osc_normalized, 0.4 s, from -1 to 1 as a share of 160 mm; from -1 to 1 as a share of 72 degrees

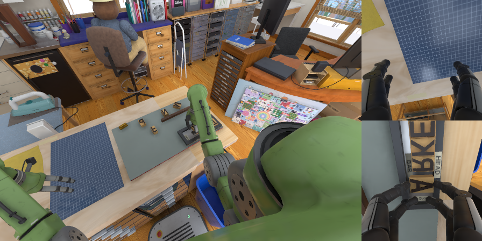R 468 -294 65, -2 0 -100, -100 -9 2, 45, tips 18 -30 146, 18 31 147, -18 16 144, -18 -16 144. L 435 385 95, 2 1 -100, -18 -98 -1, 126, tips 18 74 147, 18 -74 147, -18 -74 147, -18 74 147. Base. Head -26 51. Camera 101 -33 697, 56 -27 -78, -44 -90 0

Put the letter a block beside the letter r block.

[-0.006, -0.029, -0.109, -0.002, 0.035, -0.003, 0.52, 0.000, 0.000, 0.000, 0.000, 0.000, 0.000, 0.000, 0.000, 0.000, 0.000, 0.000, 0.000, 0.000, 0.000, 0.000, 0.000, 0.000, 0.000, -1.00, 0.000, 0.000, 0.000, 0.000, 0.000, 0.000, 0.000, 0.000, 0.000, 0.000, 0.000, 0.000, 0.000, 0.000, 0.000, 0.000, 0.000]
